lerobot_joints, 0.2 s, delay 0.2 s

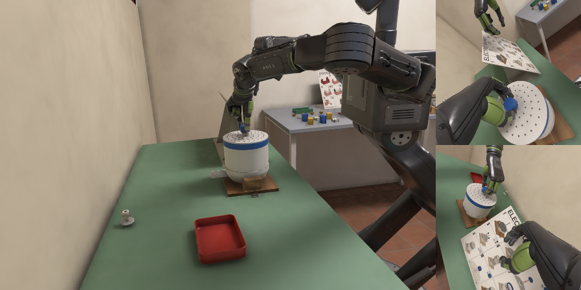R joints 137 63 -123 113 112 -55 1, 445 -220 271, 0 1 -100, 72 69 1, 32, tips 15 23 124, 23 70 125, 6 70 125, -10 40 66, -22 39 59. L joints 114 36 -113 93 129 -49 -36, 490 69 205, 0 1 -100, -20 98 0, 23, tips 15 -28 124, 24 -66 125, 6 -67 125, -10 -41 57, -22 -41 52. Torso joints 398. Base. Camera 535 1030 457, 5 -95 -31, -100 -3 -7
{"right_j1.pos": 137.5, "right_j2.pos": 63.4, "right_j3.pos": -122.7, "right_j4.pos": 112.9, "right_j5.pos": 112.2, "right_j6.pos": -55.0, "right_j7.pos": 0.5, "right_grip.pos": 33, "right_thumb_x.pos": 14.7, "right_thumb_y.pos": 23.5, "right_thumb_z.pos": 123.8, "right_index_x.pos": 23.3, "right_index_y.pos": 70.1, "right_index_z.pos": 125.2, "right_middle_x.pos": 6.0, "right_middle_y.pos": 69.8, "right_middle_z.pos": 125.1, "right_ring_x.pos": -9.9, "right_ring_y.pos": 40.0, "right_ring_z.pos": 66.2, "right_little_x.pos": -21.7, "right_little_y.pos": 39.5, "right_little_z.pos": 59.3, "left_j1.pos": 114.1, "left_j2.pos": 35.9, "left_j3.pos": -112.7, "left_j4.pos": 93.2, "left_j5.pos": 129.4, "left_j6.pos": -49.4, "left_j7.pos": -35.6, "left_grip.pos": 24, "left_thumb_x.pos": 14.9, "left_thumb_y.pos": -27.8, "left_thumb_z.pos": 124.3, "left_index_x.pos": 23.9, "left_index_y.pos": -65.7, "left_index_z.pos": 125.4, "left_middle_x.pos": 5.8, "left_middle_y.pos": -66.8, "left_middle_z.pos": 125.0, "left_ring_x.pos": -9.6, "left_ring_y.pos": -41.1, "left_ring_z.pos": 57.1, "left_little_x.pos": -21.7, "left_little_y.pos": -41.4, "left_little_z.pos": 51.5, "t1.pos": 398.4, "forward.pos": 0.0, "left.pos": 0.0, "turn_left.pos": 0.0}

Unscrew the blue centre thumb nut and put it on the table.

{"right_j1.pos": 137.5, "right_j2.pos": 63.3, "right_j3.pos": -122.7, "right_j4.pos": 112.7, "right_j5.pos": 112.3, "right_j6.pos": -55.1, "right_j7.pos": 0.4, "right_grip.pos": 33, "right_thumb_x.pos": 14.7, "right_thumb_y.pos": 23.2, "right_thumb_z.pos": 123.9, "right_index_x.pos": 23.3, "right_index_y.pos": 70.3, "right_index_z.pos": 125.2, "right_middle_x.pos": 6.0, "right_middle_y.pos": 70.0, "right_middle_z.pos": 125.2, "right_ring_x.pos": -10.0, "right_ring_y.pos": 40.0, "right_ring_z.pos": 65.8, "right_little_x.pos": -21.3, "right_little_y.pos": 39.2, "right_little_z.pos": 58.6, "left_j1.pos": 135.0, "left_j2.pos": 27.6, "left_j3.pos": -137.0, "left_j4.pos": 106.9, "left_j5.pos": 111.8, "left_j6.pos": -26.1, "left_j7.pos": 19.9, "left_grip.pos": 9, "left_thumb_x.pos": 16.8, "left_thumb_y.pos": -48.8, "left_thumb_z.pos": 117.3, "left_index_x.pos": 22.6, "left_index_y.pos": -55.9, "left_index_z.pos": 122.5, "left_middle_x.pos": 5.6, "left_middle_y.pos": -56.8, "left_middle_z.pos": 121.3, "left_ring_x.pos": -10.1, "left_ring_y.pos": -41.7, "left_ring_z.pos": 56.6, "left_little_x.pos": -21.4, "left_little_y.pos": -41.6, "left_little_z.pos": 51.1, "t1.pos": 397.2, "forward.pos": 0.0, "left.pos": 0.0, "turn_left.pos": 0.0}
